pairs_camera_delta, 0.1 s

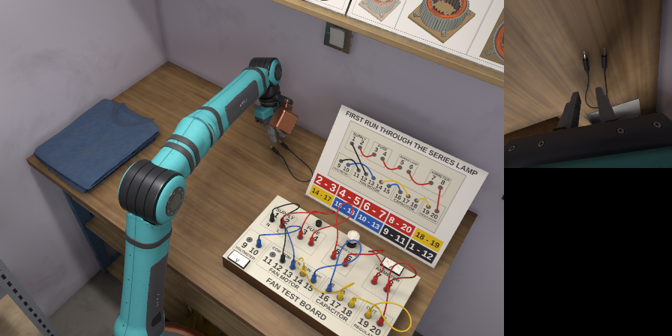R 82 -103 1506, 20 80 57, 76 -49 42, 27. Camera 1153, -1 -66 -75

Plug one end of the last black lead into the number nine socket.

position x=-2 y=+7 z=+20 rotation rx=+9.0 ry=-3.7 rz=+7.2
